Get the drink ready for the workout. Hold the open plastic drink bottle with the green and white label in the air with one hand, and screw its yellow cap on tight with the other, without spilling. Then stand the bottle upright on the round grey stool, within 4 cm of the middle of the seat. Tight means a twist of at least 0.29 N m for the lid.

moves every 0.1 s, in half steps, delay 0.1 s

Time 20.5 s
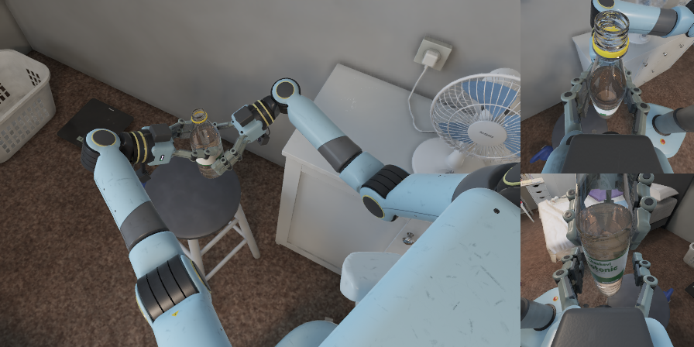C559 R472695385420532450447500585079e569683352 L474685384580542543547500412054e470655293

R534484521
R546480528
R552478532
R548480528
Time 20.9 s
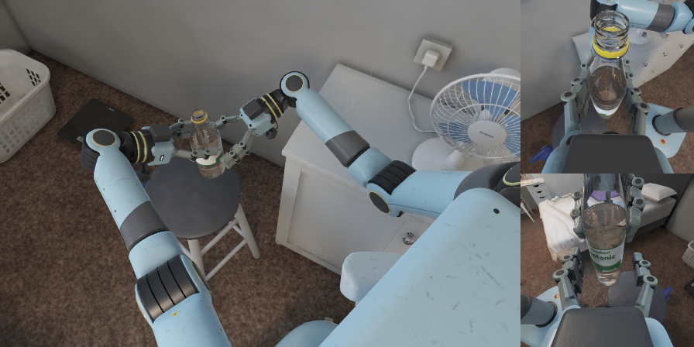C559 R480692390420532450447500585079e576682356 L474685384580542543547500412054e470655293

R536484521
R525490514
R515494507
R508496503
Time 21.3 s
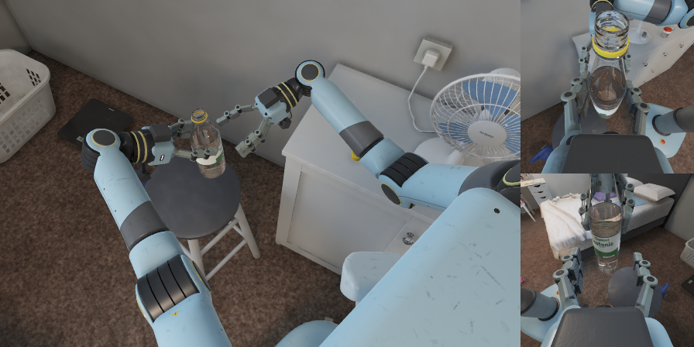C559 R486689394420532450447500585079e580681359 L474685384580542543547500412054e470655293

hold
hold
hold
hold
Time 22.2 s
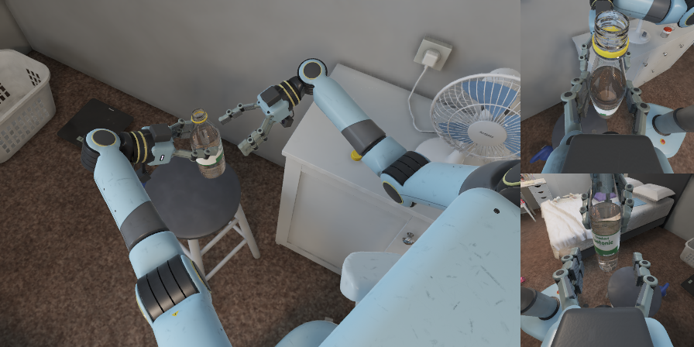C559 R487689394420532449447500585079e581681359 L474685384580542543547500412054e470655293

R500464498e500464500 L500462498e500462500
R500448498e500450500 L500446500e500448500
R502442498e500452502 L500438498e500450500
R502446498e500454502 L500442498e500454500
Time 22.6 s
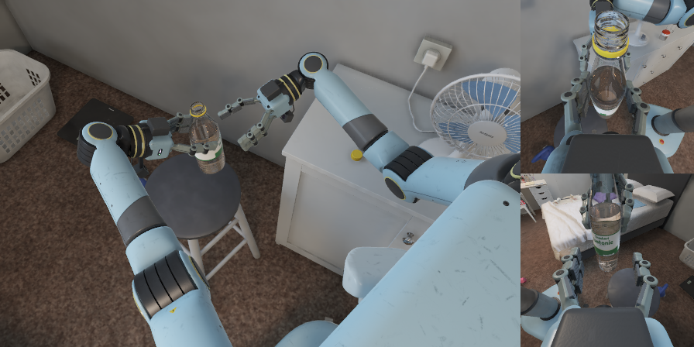C559 R487681394420532449447500585079e581673359 L474677384580542543547500412054e470647293

R502452500e500454500 L500450498e500454500
R500456500e500454500 L500456498e500454500
R500458498e500456498 L500458498e500454500
R500468498e498458498 L500466498e498454500
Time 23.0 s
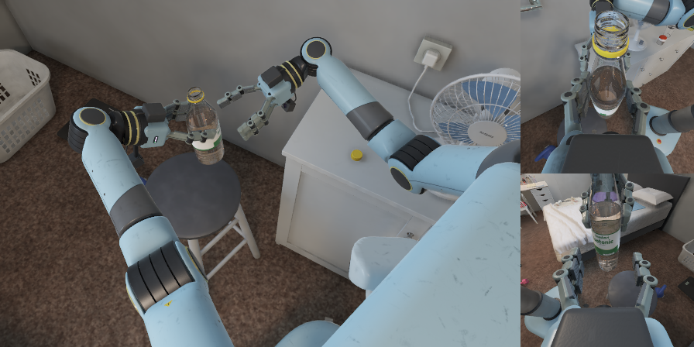C559 R487673394420532449447500585079e581666359 L474668384580542543547500412054e470640293

Le498472500
hold
hold
hold
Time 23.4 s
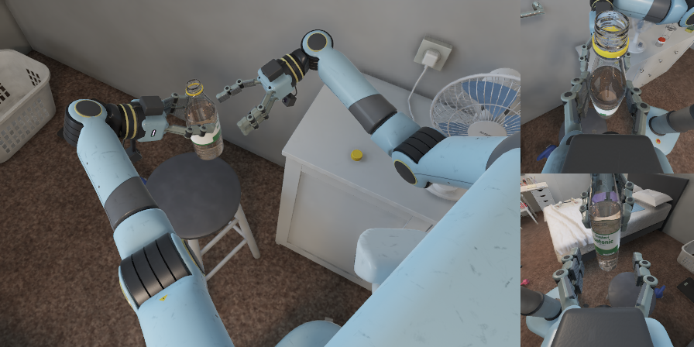C559 R487669394420532449447500585079e580660359 L474665384580542543547500412054e470634293

hold
R502498498500500500475
R508504501502500498500 L500500500500498500500
R518514503506498495500 L498506502500496500500
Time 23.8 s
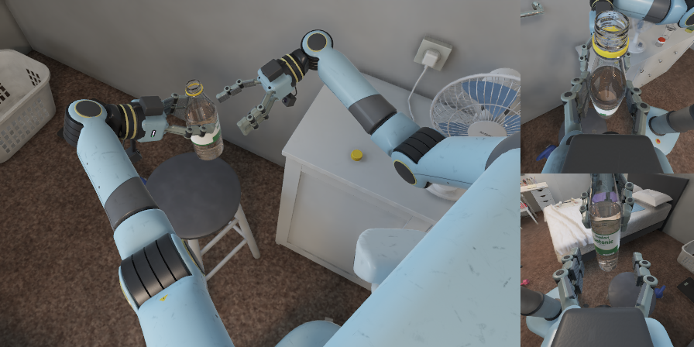C559 R487669394420532449447500585073e581661359 L473664384580542543547500412054e470635293

R534530507513496489500 L494514503500490500500
R551546510519496484500 L487522507500486502500
R569564514528494478500 L485532509500482502500
R581574519532492473500 L483538511500478502500
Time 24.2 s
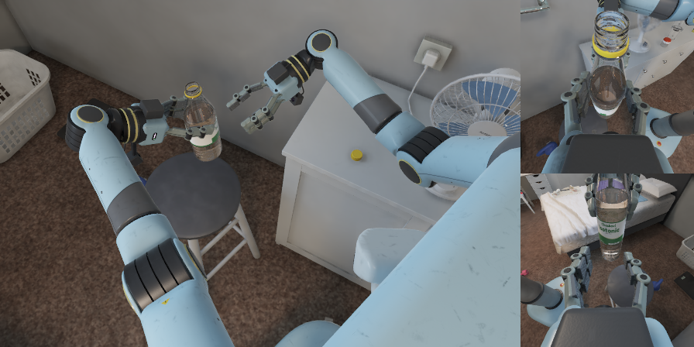C559 R494676396424544452445496583054e586661359 L472668386576543548553500415054e471638291

R593586522537488469500 L481542512498476502500
R600592524537488465500 L479542512498476502500
R602592524537486465500 L479542514498476502500
R598588524535486465500 L479546512500474502500
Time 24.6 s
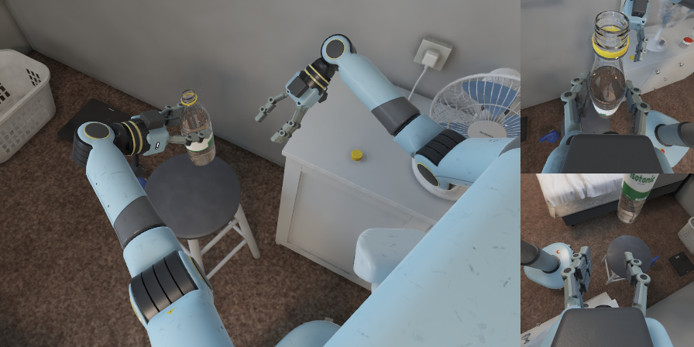C559 R510692400437566460439489578054e593662358 L468676388568545558565500424054e472642289

R596586524535484465500 L481544512500474502500
R596588524533484463500 L481544512500476504500
R600590524533484463500 L481540512500476504500
R602592526533484461500 L481540512500478502500
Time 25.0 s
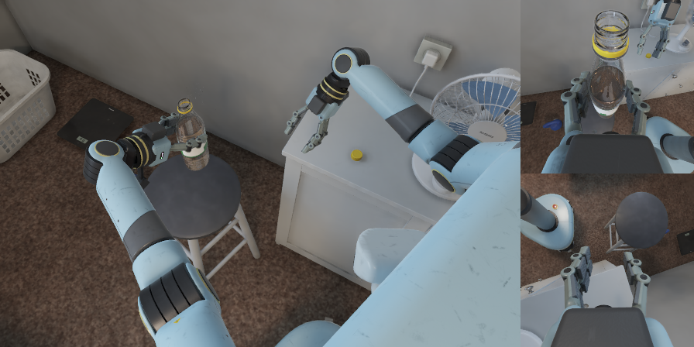C559 R529709406459587473428488569054e600663356 L464686391557546568577501436054e475646286

R600588524531484460500 L483536509498480502500
R591578522529484464500 L485530509498482502500
R577566518525486470500 L490520505500488502500
R563556515520488474500 L494510503500492500500
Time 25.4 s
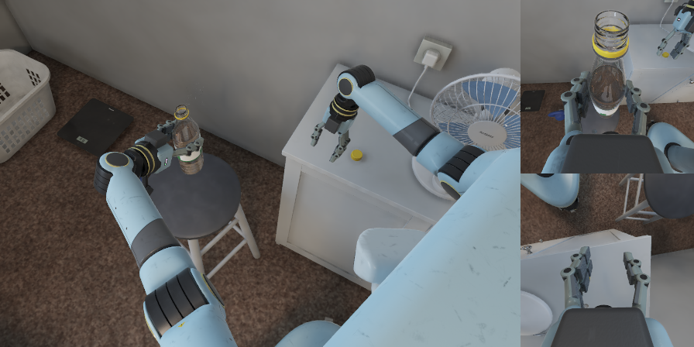C559 R549727411485598490419494558054e604665351 L461694393545548575585502447054e476648285

R543538510514492481500 L496502500
R526522506509494489500
R512510503504498494500
hold
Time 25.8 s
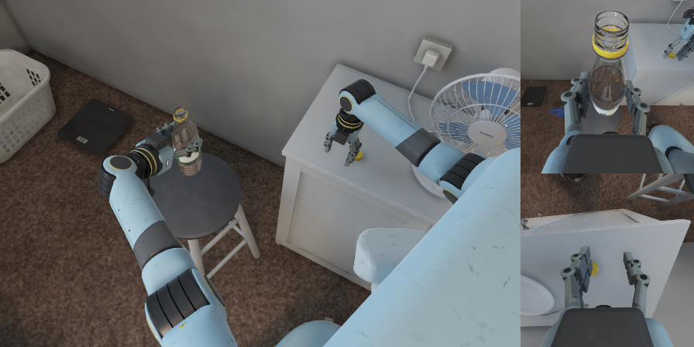C559 R559736414499600499415500553054e604667349 L460695394543548577587502450054e477648285

hold
hold
hold
R510498503
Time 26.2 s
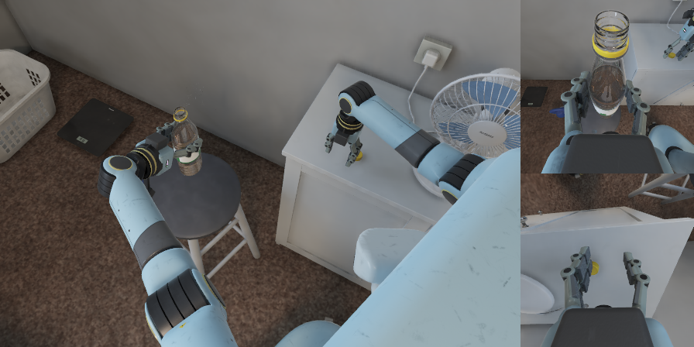C559 R559736414500600500415500553054e604667348 L460695394543548577587502450054e477648285

R523500508 L500496498502500502500
R545502516
R558506521
R560510523
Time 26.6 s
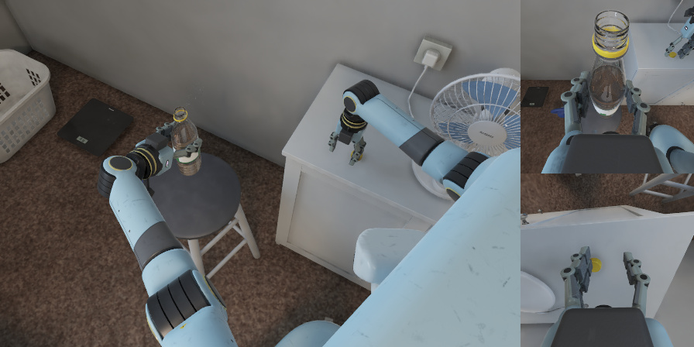C559 R563736416500600500415500553054e607666349 L460695394542548577587503450054e477649285

R553514518
R533520511
R516526503
R504524500
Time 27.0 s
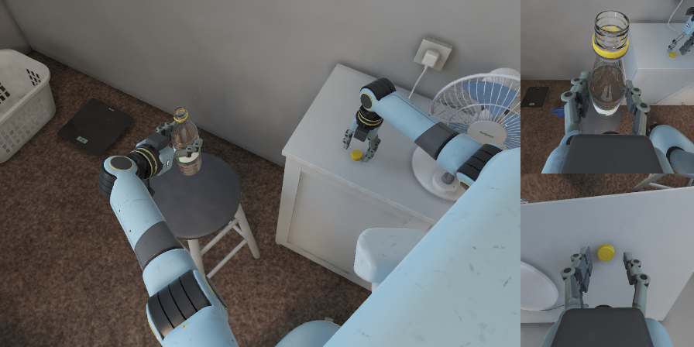C559 R574740420500600500415500553054e611664352 L460695394542548577587503450054e477649285

R500516500
hold
R500502498
hold
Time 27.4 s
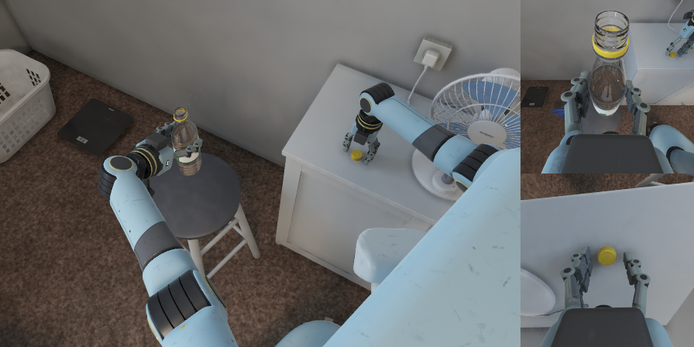C559 R574743420500600500415500553055e610664352 L460695394542548577587503450054e477649285

hold
R500502498500500500494
R502506498500500500466
R502506498
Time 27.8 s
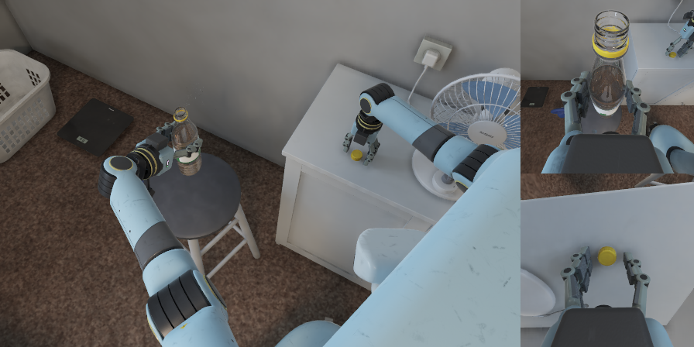C559 R574744420500600500415500553054e610664352 L460695394542548577587503450054e477649285

hold
hold
hold
hold
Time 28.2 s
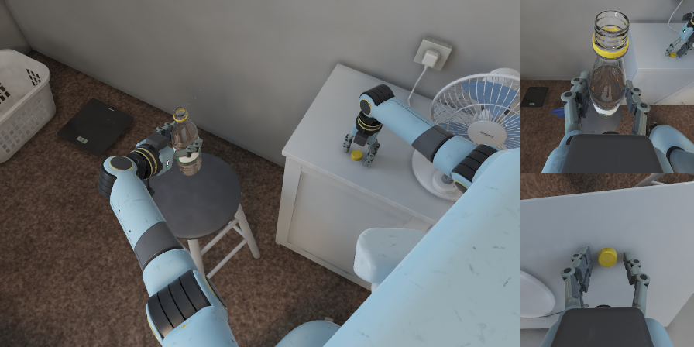C559 R574745420500600500415500553046e610664352 L460695394542548577587503450054e477649285

hold
hold
hold
hold
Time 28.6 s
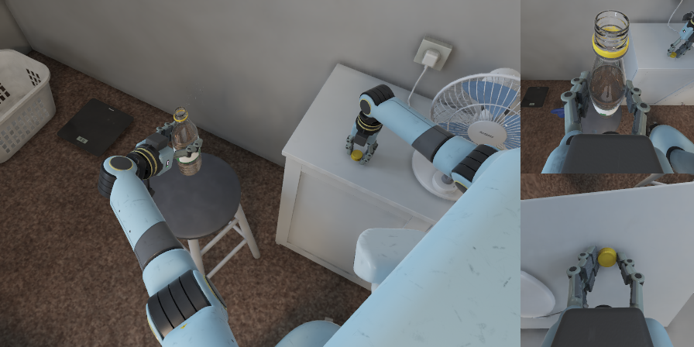C559 R574745420500600500415500553032e610664352 L460695394542548577587503450054e477649285

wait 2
R500496498
R500490500
R498484500
R494478498
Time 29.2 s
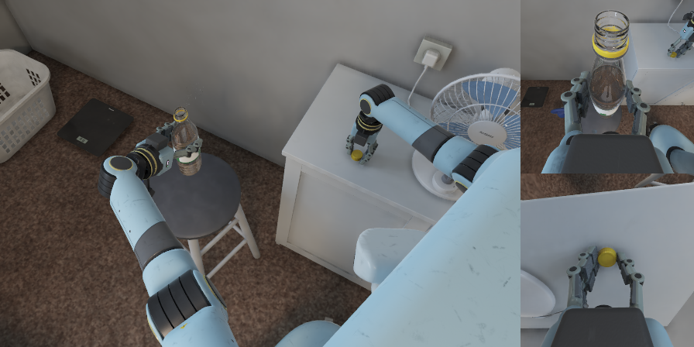C559 R574744420500600500415500553032e610664352 L460695394542548577587503450054e477649285

R482466495500496502500
R468454493502494502500
R449444492502490502500
R431440486502488502500
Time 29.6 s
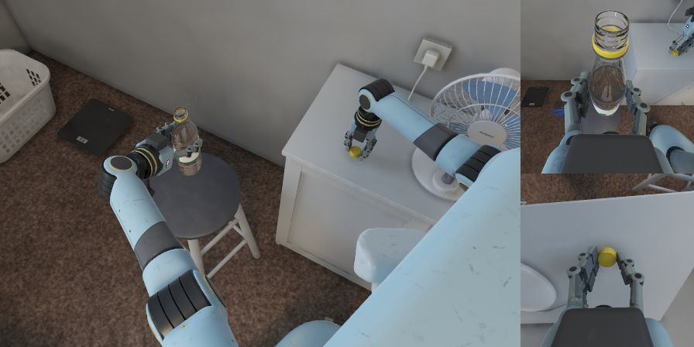C559 R569736419499600501414499550032e611664351 L460695394542548577587503450054e477649285

R411432483502486504500
R397426480502484504500
R390422477502480506500
R390422477502480506500
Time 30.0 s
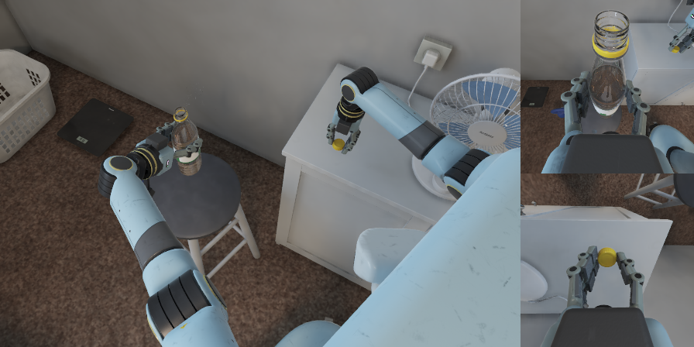C559 R552723415497600502409496541032e601667350 L460695394542548577587503450054e477649285

R392424477502482506500
R395426479502482504500
R393426479502482504500
R389422479504480504500
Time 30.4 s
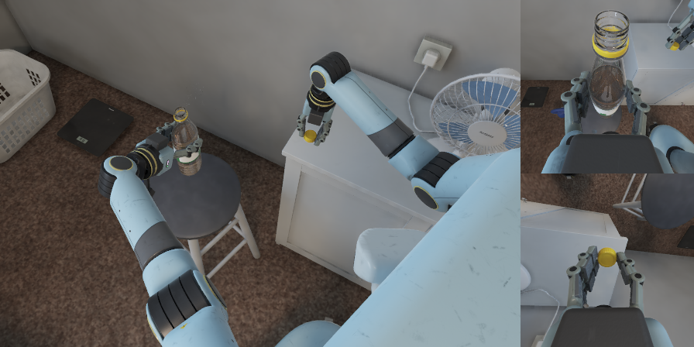C559 R531708411493600503405493529032e583667349 L460695394542548577587503450054e477649285

R387420479504480504500
R387418481504482504500
R391422481504482504500
R393422483504482504500
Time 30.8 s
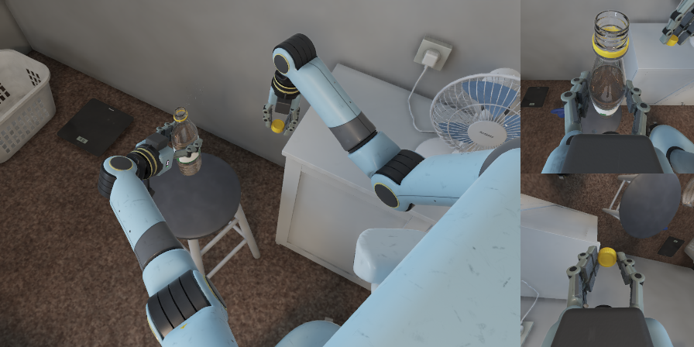C559 R511694408491599504402490518032e567663348 L460695394542548577587503450054e477649285

R393422481504482504500
R389418481504482504500
R390418475504482504500
R390418473502482502500
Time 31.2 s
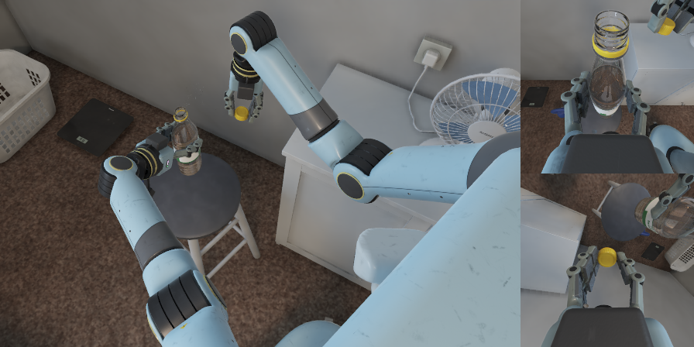C559 R487676404488599505401487503032e543650348 L460695394542548577587503450054e477649285

R396422469498482500500
R402424466496484498500
R407428462495486494500
R409428460493486493500
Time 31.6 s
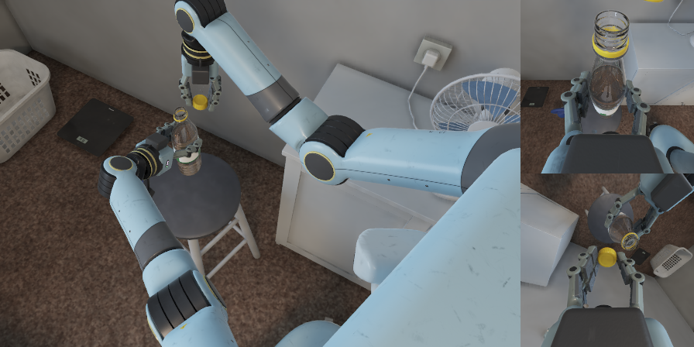C559 R466661397489599503401489492032e528632348 L460695394542548577587503450054e477649285

R423438464493488493500
R440450471494490496500
R461468481496494498500
R475476488496496500500
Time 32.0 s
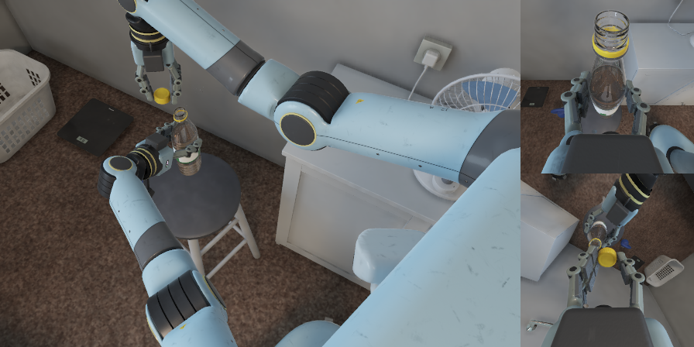C559 R452650391494600498401494485032e521614350 L460695394542548577587503450054e477649285

hold
R496494498
hold
hold
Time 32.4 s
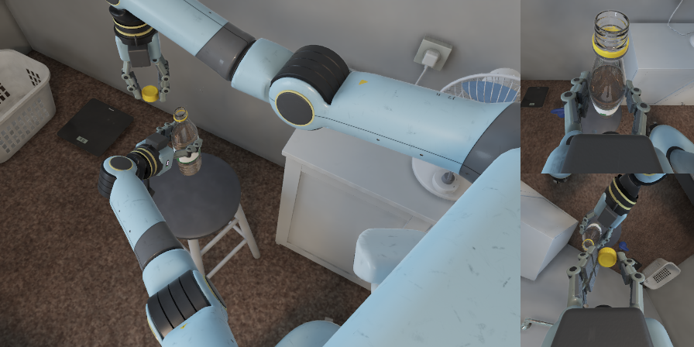C559 R449647390494600496402494483032e519606351 L460695394542548577587503450054e477649285

hold
R510506503
R519514508
R533528515
